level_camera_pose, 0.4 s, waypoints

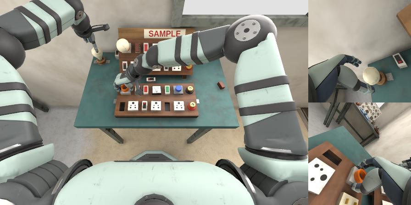R -134 524 331, -1 100 1, -98 -1 19, 37, tips 6 15 104, 21 63 105, 6 65 105, -8 36 47. L -297 452 548, 0 100 0, 49 0 -87, 70, tips 12 2 105, 20 -80 106, 5 -80 105, -8 -34 55. Base. Head 0 63. Camera 571, 0 89 45, 100 0 0
R466631333499600501402499519037t500500500i500500500m500500500r500500500 L426613387500600500549500413070t500500500i500500500m500500500r500500500 B500500500 E500500

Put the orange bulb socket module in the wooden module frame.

R468636333500600500402500520022t511541484i497480494m498477492 L426613387500600500549500413069t500499500i500501500 E499500
